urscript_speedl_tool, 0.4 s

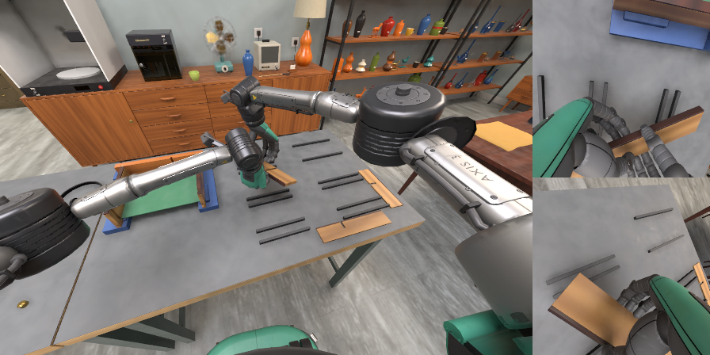R -26 388 482, -19 92 -35, 67 38 64, 56, tips 15 11 124, 22 82 125, 4 82 125, -12 78 121, -28 78 109. L -15 386 441, 35 39 85, 24 -92 32, 20, tips 15 -30 123, 23 -65 125, 6 -66 125, -10 -40 65, -22 -39 59. Base. Head -10 40. Camera 506, 1 70 71, 100 -1 0

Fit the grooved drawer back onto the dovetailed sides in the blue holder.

speedl(in_tool([0.000, 0.000, 0.000, 0.00, 0.00, 0.00]), a=5) # right
rq_move(146) # right
set_thumb([0.000, 0.000, 0.000]) # right
set_index([0.000, 0.000, 0.000]) # right
set_middle([0.000, 0.000, 0.000]) # right
set_ring([0.000, 0.000, 0.000]) # right
set_little([0.000, 0.000, 0.000]) # right
speedl(in_tool([0.000, 0.000, 0.000, 0.00, 0.00, 0.00]), a=5) # left
rq_move(218) # left
set_thumb([0.001, -0.017, 0.001]) # left
set_index([0.000, 0.018, 0.001]) # left
set_middle([0.000, 0.015, 0.000]) # left
set_ring([0.000, 0.000, 0.000]) # left
set_little([0.000, 0.000, 0.000]) # left
set_base([0.000, 0.000, 0.000])
set_head([0.00, 0.00])
